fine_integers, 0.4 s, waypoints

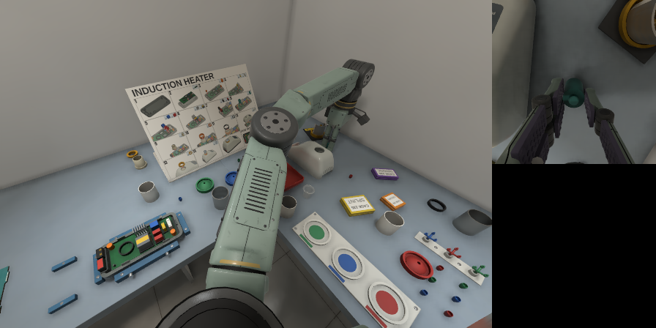R 666 -512 46, -1 0 -100, 46 -89 0, 24. Base. Camera 234 -27 467, 69 -24 -68, -32 -95 0
66619,-51157,4618,-30519,-7384,77,2436,0,0,0

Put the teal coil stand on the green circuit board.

66612,-51005,9601,-30520,-7385,77,2149,-10,-9,-1
